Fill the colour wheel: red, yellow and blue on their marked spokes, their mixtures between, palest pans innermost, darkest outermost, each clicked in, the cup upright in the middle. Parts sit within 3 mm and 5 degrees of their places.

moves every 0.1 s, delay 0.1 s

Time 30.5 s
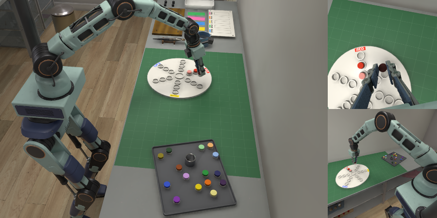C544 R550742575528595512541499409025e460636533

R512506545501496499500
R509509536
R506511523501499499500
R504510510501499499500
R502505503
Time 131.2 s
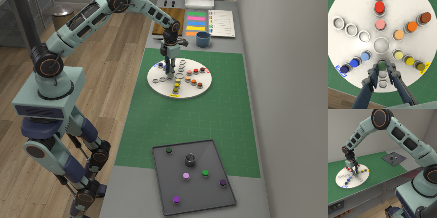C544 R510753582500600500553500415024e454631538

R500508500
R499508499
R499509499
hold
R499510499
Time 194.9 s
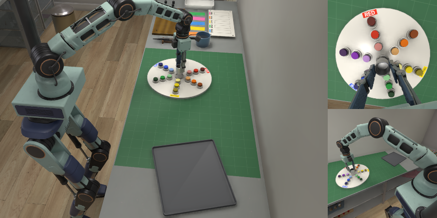C544 R524746587499600500534500406042e458641541

R499508500
R499516500
R500516500
R500509500
R500507499
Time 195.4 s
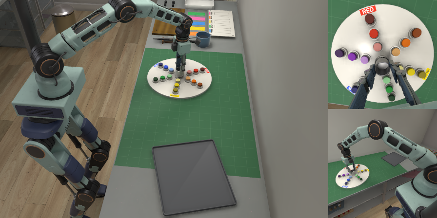C544 R524751587499600500534500406042e459643542

R500507499
R500504500
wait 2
R500501500
R500501500500500500510
R500500500
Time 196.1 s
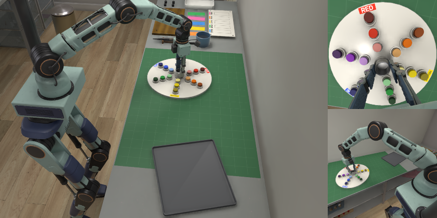C544 R524753587499600500534500406042e460644542

hold
hold
R500498500
R500490500
R500480500500500500540
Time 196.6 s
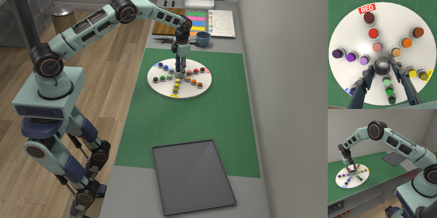C544 R524753587499600500534500406052e460644542

R500468500500500500540
R499459499500500500540
R495451498500500500540
R490450496500500500540
R482462494499500500540
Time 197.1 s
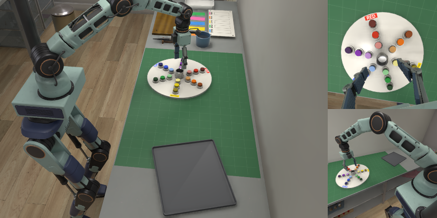C544 R523735586500600500534500406097e456634539

R475480491499500501527
R478493492
R485497494
R492500497
hold
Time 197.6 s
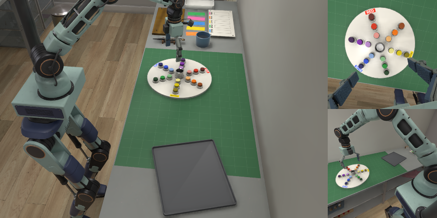C544 R513723582500600500534500406138e447620535

hold
hold
hold
hold
hold
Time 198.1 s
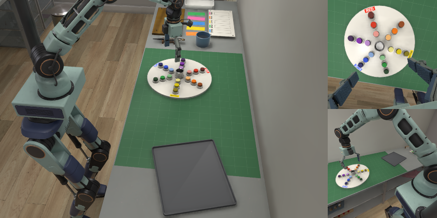C544 R512723582499600499534500406138e447620535

hold
hold
hold
hold
hold
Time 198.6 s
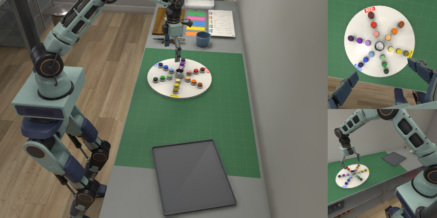C544 R512724582499600499534500406138e447620535

done
